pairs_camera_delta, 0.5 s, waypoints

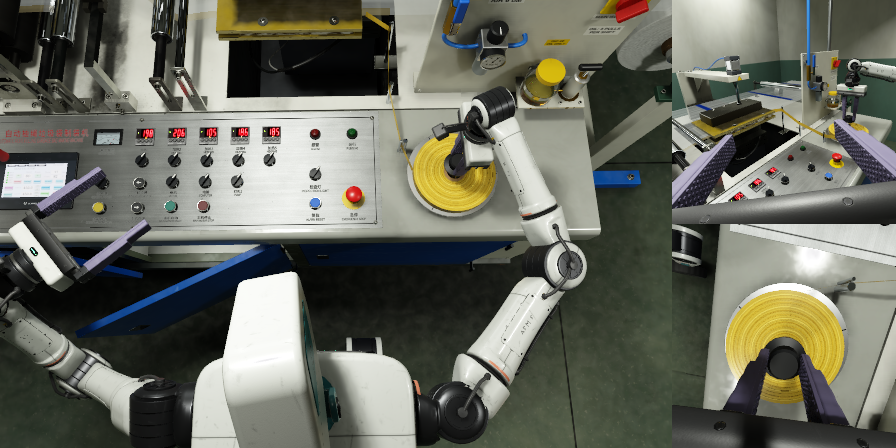R 280 -143 1133, 0 25 97, -6 -97 25, 39. L -379 -40 867, 73 -62 29, 69 68 -26, 128. Camera 1984, -1 -24 -97

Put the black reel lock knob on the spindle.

R: position x=+8 y=-6 z=+2 rotation rx=+0.2 ry=-0.2 rz=-2.3 grip=-10 | L: position x=+0 y=+0 z=+0
